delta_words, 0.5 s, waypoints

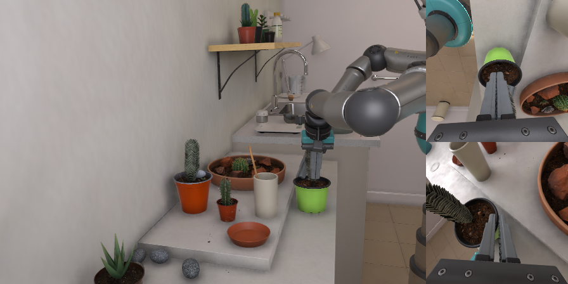R 257 392 1120, -47 72 -52, -36 38 85, 6. L 276 361 1030, 6 94 34, -99 1 16, 1. Camera 452, -1 24 97, 100 4 0

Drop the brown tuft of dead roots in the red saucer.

R right 15 down 2 away 3 cw 15 tipright 1 close 1 L left 1 tipaway 0 open 5
